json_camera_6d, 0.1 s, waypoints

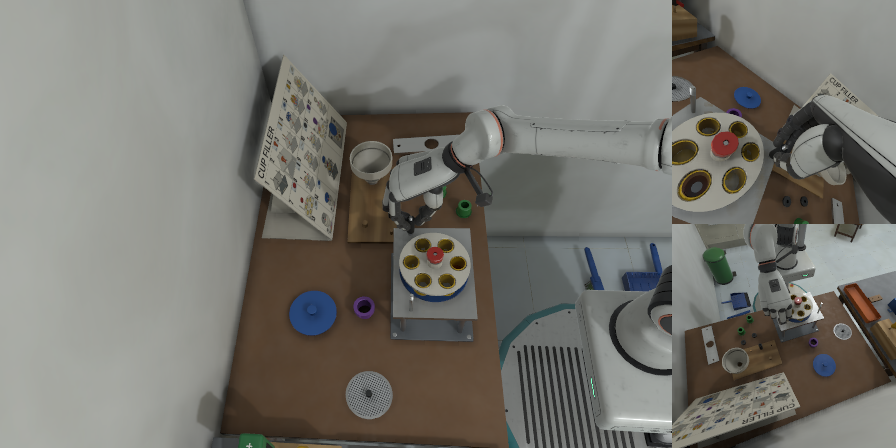R 171 -10 1157, 9 55 83, -99 -1 11, 6, tips 20 53 176, 34 81 178, 9 81 177, -14 61 79, -31 60 72. Base. Camera 1173, -10 -54 -84
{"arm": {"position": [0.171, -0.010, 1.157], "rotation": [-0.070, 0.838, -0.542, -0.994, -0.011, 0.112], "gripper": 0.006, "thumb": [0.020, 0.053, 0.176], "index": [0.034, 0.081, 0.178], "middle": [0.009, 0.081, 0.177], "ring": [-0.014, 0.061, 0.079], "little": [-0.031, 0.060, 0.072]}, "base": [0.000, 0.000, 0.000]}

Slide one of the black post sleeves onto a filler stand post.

{"arm": {"position": [0.172, -0.007, 1.162], "rotation": [-0.071, 0.843, -0.534, -0.993, -0.009, 0.118], "gripper": 0.000, "thumb": [0.022, 0.063, 0.173], "index": [0.033, 0.075, 0.176], "middle": [0.008, 0.077, 0.176], "ring": [-0.014, 0.060, 0.079], "little": [-0.031, 0.060, 0.072]}, "base": [0.000, 0.000, -0.001]}
